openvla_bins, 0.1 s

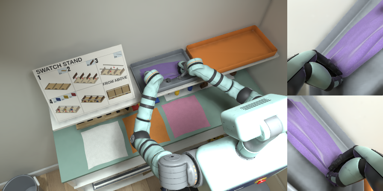R 208 -124 1350, 3 49 87, -34 -81 47, 0, tips 13 34 103, 18 46 104, 4 46 104. L 32 -70 1326, 3 50 87, 34 81 -48, 0, tips 13 -35 103, 17 -45 105, 4 -45 103. Base. Camera 1449, -4 -53 -85

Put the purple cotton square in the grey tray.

128 127 126 128 128 128 1 128 128 128 128 128 128 128 128 128 128 127 126 128 128 128 0 128 128 128 128 128 128 128 128 128 128 128 128
